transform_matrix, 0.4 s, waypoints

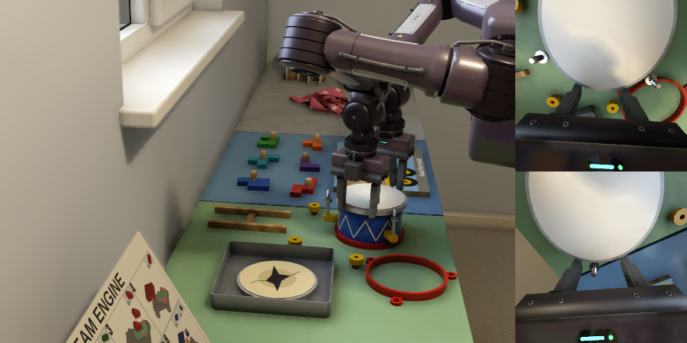R 350 -135 95, 0 -1 -100, 100 -4 0, 60. L 358 27 94, -1 1 -100, -100 5 1, 60. Base. Camera -121 1430 745, 42 -83 -36, -89 -46 1
right matrix: 0.041 0.999 -0.004 0.350 0.999 -0.041 -0.014 -0.135 -0.015 -0.003 -1.000 0.095; gripper: 0.060
left matrix: -0.045 -0.999 -0.007 0.358 -0.999 0.045 0.009 0.027 -0.009 0.008 -1.000 0.094; gripper: 0.060
base: 0.000 0.000 0.000

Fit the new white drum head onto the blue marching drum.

right matrix: 0.039 0.999 -0.001 0.350 0.999 -0.039 -0.004 -0.132 -0.004 -0.001 -1.000 0.084
left matrix: -0.045 -0.999 -0.005 0.358 -0.999 0.045 -0.001 0.024 0.002 0.005 -1.000 0.083; gripper: 0.059
